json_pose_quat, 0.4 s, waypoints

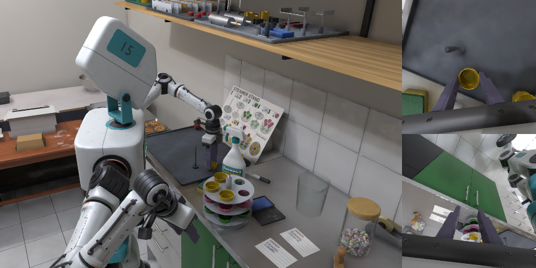R 263 -369 212, 34 37 -86, -73 68 0, 44. L 436 290 36, 0 0 -100, 54 84 0, 50. Base. Camera 197 -1117 878, 12 89 -43, 99 -12 2
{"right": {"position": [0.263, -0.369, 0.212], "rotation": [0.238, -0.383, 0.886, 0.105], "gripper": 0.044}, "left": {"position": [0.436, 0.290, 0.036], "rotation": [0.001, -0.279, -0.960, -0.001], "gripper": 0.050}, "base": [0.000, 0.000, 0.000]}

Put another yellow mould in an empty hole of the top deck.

{"left": {"position": [0.416, 0.267, 0.130], "rotation": [-0.001, -0.275, -0.961, 0.000], "gripper": 0.044}}
